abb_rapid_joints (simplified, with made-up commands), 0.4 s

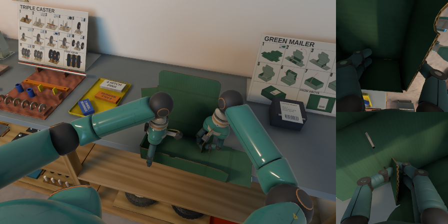R joints 65 47 -38 81 73 -95 -31, 549 -211 893, 4 18 -98, 36 92 18, 0, tips 0 -3 141, 12 11 147, -12 8 145. L joints 76 8 -44 74 49 -114 66, 473 -32 890, 1 12 -99, -100 -4 -2, 89, tips 0 53 146, 12 -52 147, -12 -54 147. Torso joints 472. Base. Camera 3 -207 1551, 71 19 -68, 28 -96 2
T_ROB_R: MoveAbsJ [64.7,46.8,-37.7,81.4,73.2,-94.8,-30.9], v10, fine, tool0;
T_ROB_R: g_MoveTo 0.0;
T_ROB_R: Set_thumb [0.0,-3.3,141.3];
T_ROB_R: Set_index [11.5,10.6,146.8];
T_ROB_R: Set_middle [-11.5,8.2,145.1];
T_ROB_L: MoveAbsJ [75.7,8.5,-44.5,74.0,49.4,-114.5,65.6], v10, fine, tool0;
T_ROB_L: g_MoveTo 88.8;
T_ROB_L: Set_thumb [0.0,52.8,145.9];
T_ROB_L: Set_index [11.5,-52.1,146.9];
T_ROB_L: Set_middle [-11.5,-54.1,146.7];
Set_torso [471.8];
Set_base [0.0,0.0,0.0];

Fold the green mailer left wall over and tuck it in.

T_ROB_R: MoveAbsJ [64.4,45.9,-38.7,79.9,73.0,-94.6,-31.7], v40, fine, tool0;
T_ROB_R: Set_thumb [0.0,19.7,127.3];
T_ROB_R: Set_index [11.5,-15.8,133.1];
T_ROB_R: Set_middle [-11.5,-15.5,134.0];
T_ROB_L: MoveAbsJ [74.8,13.8,-52.3,82.6,49.1,-109.4,71.1], v100, fine, tool0;
T_ROB_L: Set_thumb [0.0,53.1,145.8];
T_ROB_L: Set_index [11.5,-51.7,146.8];
T_ROB_L: Set_middle [-11.5,-53.1,146.7];
Set_torso [470.8];
Set_base [0.2,0.0,0.0];
